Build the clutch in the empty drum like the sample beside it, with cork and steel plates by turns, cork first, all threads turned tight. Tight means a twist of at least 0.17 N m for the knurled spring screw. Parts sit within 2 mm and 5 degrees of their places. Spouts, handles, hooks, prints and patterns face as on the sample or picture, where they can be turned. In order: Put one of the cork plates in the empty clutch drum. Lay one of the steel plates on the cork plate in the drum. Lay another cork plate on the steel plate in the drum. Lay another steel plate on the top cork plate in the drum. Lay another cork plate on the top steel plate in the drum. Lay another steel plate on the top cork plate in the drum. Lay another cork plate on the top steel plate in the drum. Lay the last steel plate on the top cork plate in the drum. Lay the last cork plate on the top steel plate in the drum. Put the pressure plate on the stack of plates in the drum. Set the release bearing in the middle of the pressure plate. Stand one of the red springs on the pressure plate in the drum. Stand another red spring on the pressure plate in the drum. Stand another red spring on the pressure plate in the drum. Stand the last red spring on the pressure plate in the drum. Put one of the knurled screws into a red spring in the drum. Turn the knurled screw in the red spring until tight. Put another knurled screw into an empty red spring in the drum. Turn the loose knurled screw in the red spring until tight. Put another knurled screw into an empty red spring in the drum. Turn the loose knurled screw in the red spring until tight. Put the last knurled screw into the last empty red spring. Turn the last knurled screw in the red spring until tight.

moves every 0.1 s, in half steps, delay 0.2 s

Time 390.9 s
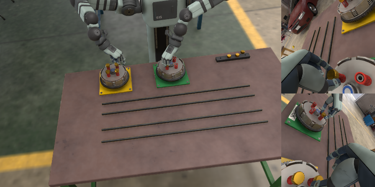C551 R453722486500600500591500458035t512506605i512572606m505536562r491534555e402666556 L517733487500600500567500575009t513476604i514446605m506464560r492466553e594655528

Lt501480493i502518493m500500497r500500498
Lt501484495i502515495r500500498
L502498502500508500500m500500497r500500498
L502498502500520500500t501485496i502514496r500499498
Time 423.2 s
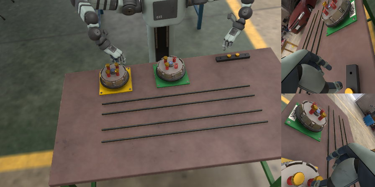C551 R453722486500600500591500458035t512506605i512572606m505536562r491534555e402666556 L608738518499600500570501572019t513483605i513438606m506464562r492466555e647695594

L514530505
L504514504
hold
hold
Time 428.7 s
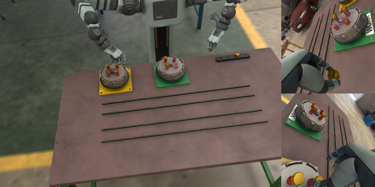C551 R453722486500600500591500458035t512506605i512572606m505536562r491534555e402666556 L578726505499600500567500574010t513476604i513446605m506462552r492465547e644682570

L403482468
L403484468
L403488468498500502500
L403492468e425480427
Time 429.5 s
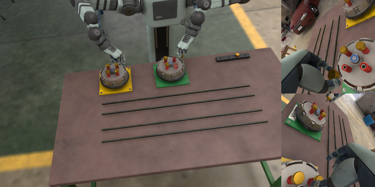C551 R453722485500600500591500458035t512506605i512572606m505536562r491534555e402666556 L536721490499600499567501574010t513476604i513446605m506462552r492465547e618666535

L496526500
L504512502
hold
hold
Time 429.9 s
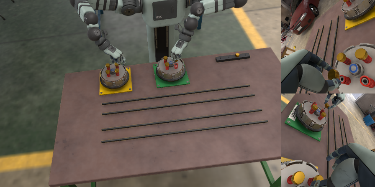C551 R453722486500600500591500458035t512506605i512572606m505536562r491534555e402666556 L530727488499600499567502574010t513476604i513446605m506462552r492465547e611668529

hold
L502500502498500500500
L502506502
L502510502498500498500
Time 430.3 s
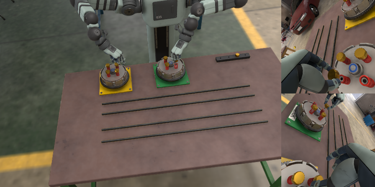C551 R452722486500600500591500458035t512506605i512572606m505536562r491534555e402666556 L530727488498600499567502574010t513476604i513446605m506462552r492465547e611668529

L502510502
L502508502
L502508502
L502510502
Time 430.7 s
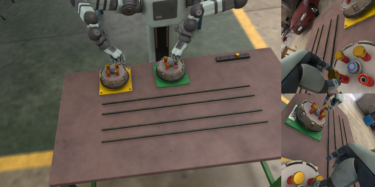C551 R453722486500600500591500458035t512506605i512572606m505536562r491534555e402666556 L530729488500600498567502574010t513476604i513446605m506462552r492465547e610669529

L502510502
L502506502
Lt503483495r499499499
hold
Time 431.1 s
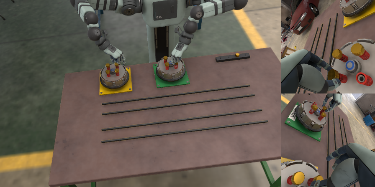C551 R453722486500600500591500458035t512506605i512572606m505536562r491534555e402666556 L530731488500600498567502574010t513476604i513446605m506462552r492465547e610670528

L500498504
hold
Lt502491498i501508498
Lt501500500i500501500
Lt500501500i500499500
hold
L502500502t500501500i500499500
hold
Lt500505500i500496500r500500501
Li500495500m500501504r500501504
Lt500503500m500502506r501503505
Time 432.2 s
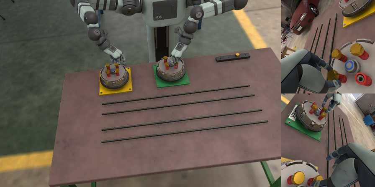C551 R453722486500600500591500458035t512506605i512572606m505536562r491534555e402666556 L530731488499600498567502574014t512479605i513443606m506462552r491464546e610670528

Lm500502506r501502506
Lm499500505
Lm499500504r500500503
L508498506r500500502
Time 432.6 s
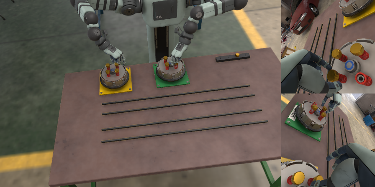C551 R453722486500600500591500458035t512506605i512572606m505536562r491534555e402666556 L530731488499600498567502574019t512483605i513439606m506464558r492466552e610670528

L522496511504500500500
L521496517
L505498518502498498500
L495500524i500506499
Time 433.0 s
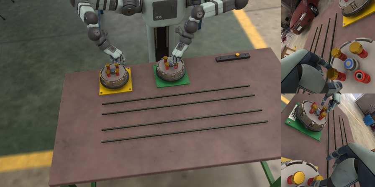C551 R452722486500600500591500458035t512506605i512572606m505536562r491534555e402666556 L532731489499600499567501574020t512483605i513437606m505464562r492466555e612670529

L497500534i500509499
L514500537i501511499
L541500530i501514499e539512522
L550500504500500500500i500515499
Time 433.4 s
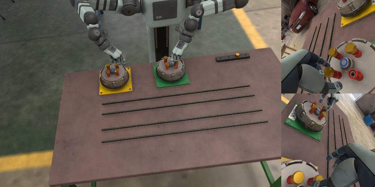C551 R452722485500600500591500458035t512506605i512572606m505536562r491534555e402666556 L531731494500600500567500575023t512483605i512430606m505464562r492466555e613668531

L536500463i499511498
L502500456i499499500
L471500475i499495501
L462500498
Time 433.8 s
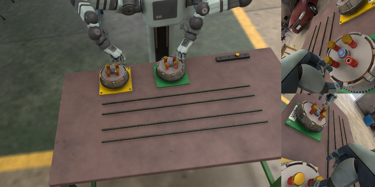C551 R453722486500600500591500458035t512506605i512572606m505536562r491534555e402666556 L539731493500600500567500575016t512483605i513444605m505464562r492466555e618671533

L467498515i500495501
L479498529i501498500
L492498538
L514498539i502507499
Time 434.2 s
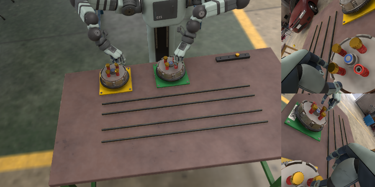C551 R453722485500600500591500458035t512506605i512572606m505536562r491534555e402666556 L533731490500600500566500575021t512483605i511435606m505464562r492466555e613670530

L543500530i501510499
L550500504i500511499e537518522
L536500465i499509499
L502502456i499503500
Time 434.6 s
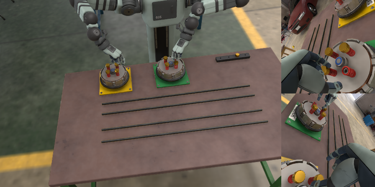C551 R452722486500600500591500458035t512506605i512572606m505536562r491534555e402666556 L534731497500600500567500574021t512483605i515434606m505464562r492466555e616669532

L471500475i499499500
L462498498i499497501
L467496515i500494501
L475498531i500495501
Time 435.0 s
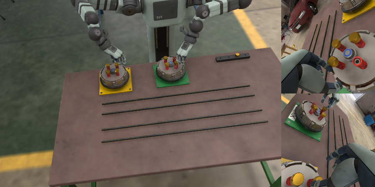C551 R453722485500600500591500458035t512506605i512572606m505536562r491534555e402666556 L537731489500600500566500575016t512483605i513444605m505464562r492466555e615671531

L488500542i502502500
L512498541i502507499
L541500532i502510499
L550500504i500512499
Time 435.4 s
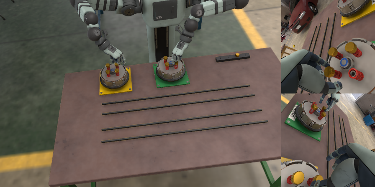C551 R452722485500600500591500458035t512506605i512572606m505536562r491534555e402666556 L531731493500600500566500575023t512483605i511430606m505464562r492466555e612669530

L538500466i500510499
L504500456i499504499e489512485
L471500475i499499500
L462500498i499496501
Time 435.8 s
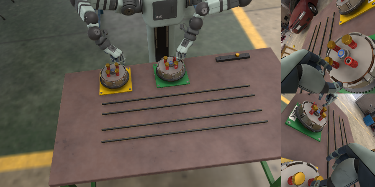C551 R453722486500600500591500458035t512506605i512572606m505536562r491534555e402666556 L539731493500600500567500575018t512483605i514441605m505464562r492466555e618670534

L467498517i499492502
L473498533i500494501
L486498541
L510498538i502506500
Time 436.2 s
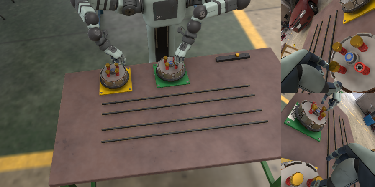C551 R453722485500600500591500458035t512506605i512572606m505536562r491534555e402666556 L534731489500600500566500575021t512483605i511435606m505464562r492466555e613670530

L541500530i502509499
L550500504i501511499
L540502466i499512498
L508502454i498506499
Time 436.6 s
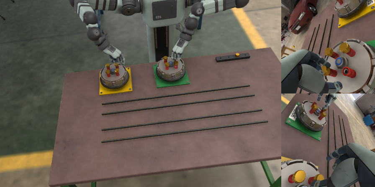C551 R452722486500600500591500458035t512506605i512572606m505536562r491534555e402666556 L533731496500600500567500574023t512483605i515430606m505464562r492466555e615670532

L475502475i499501500e471504477
L462498498i499497501e469500479
L467496517i499494501e477498485
L475496531i500494501
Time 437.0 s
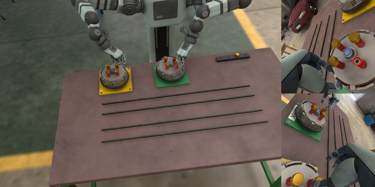C551 R453722485500600500591500458035t512506605i512572606m505536562r491534555e402666556 L537732489500600500566500575016t512483605i513445604m505464562r492466555e615671531

L488496540
L512496539i502505500
L541498530i502508500
L550500504i500510499
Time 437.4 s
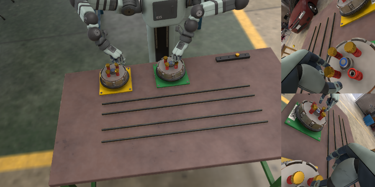C551 R452722485500600500591500458035t512506605i512572606m505536562r491534555e402666556 L531732493500600500567500575022t512483605i511432606m505464562r492466555e612670529

L538502466i499511499
L512502452i498504499
L487502467i499499500
L468500499i499497500
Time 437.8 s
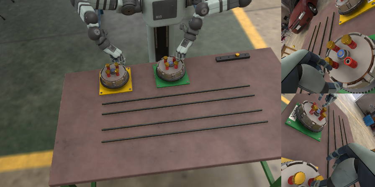C551 R453722486500600500591500458035t512506605i512572606m505536562r491534555e402666556 L539731493500600500567500574018t512483605i514441605m505464562r492466555e618671533

L453498534
L443496532i500498500e457494474
L440498499i502507500
L472496461
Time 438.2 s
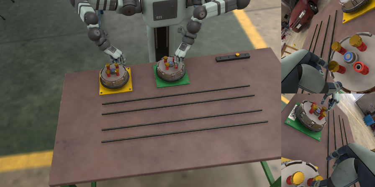C551 R453722485500600500591500458035t512506605i512572606m505536562r491534555e402666556 L533732490500600500566500575022t512483605i511432606m505464562r492466555e613670530

L522500445
L553502468i500499500
L566500509t493496500
L536500542t492493499
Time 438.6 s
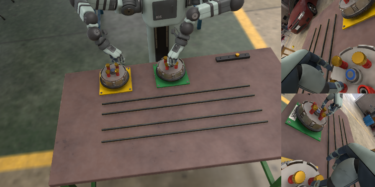C551 R452722486500600500591500458035t512506605i512572606m505536562r491534555e402666556 L526732486500600501567499574023t520486605i513439606m505464562r492466555e607670526

L485500559e498496500
L450498538t499499500e463496478
L438498497t500501500i502508500
L470496461
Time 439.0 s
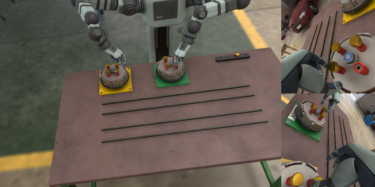C551 R453722485500600500591500458035t512506605i512572606m505536562r491534555e402666556 L534732490500600499566501575022t513482604i511431606m505464562r492466555e613670529

L522500447
L553502468i500499500
L566500509
L534500542t492493500
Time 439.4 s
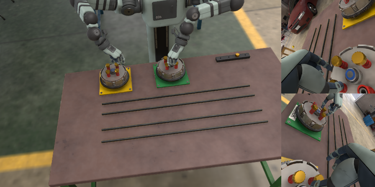C551 R452722486500600500591500458035t512506605i512572606m505536562r491534555e402666556 L527732486500600501567500574022t520486605i513439606m505464562r492466555e607670526

L481500559t498498500
L448498536e463494478
L440498497i502508500
L472498459
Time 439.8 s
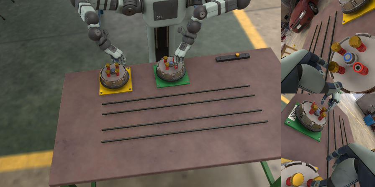C551 R453722485500600500591500458035t512506605i512572606m505536562r491534555e402666556 L533732491500600499566501575022t512483605i511432606m505464562r492466555e613670530

L520500445i500501500
L541502470
L530504507t493496500
L509504526t492492499
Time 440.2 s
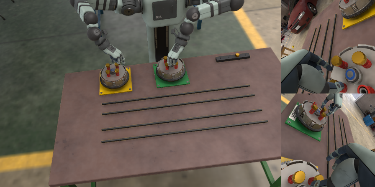C551 R452722486500600500591500458035t512506605i512572606m505536562r491534555e402666556 L526732486500600501567500574023t520487605i513439606m505464562r492466555e607670526

Lt497496499
L498498510t499499500
hold
hold
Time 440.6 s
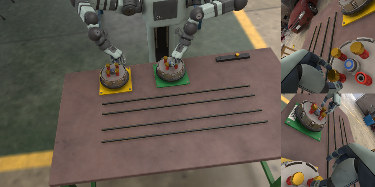C551 R453722485500600500591500458035t512506605i512572606m505536562r491534555e402666556 L530733488500600500567500575018t513482604i513438606m505464562r492466555e610670528

hold
hold
L504498502
L504498502
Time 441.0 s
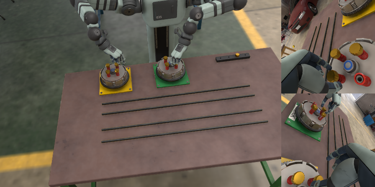C551 R453722486500600500591500458035t512506605i512572606m505536562r491534555e402666556 L530732488500600500567500575019t512483605i513438606m505464562r492466555e610670528

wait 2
Lt501496500i500505500
Lt501494500i500506500
Lt500494500i500507500
Lt500495500i500507500
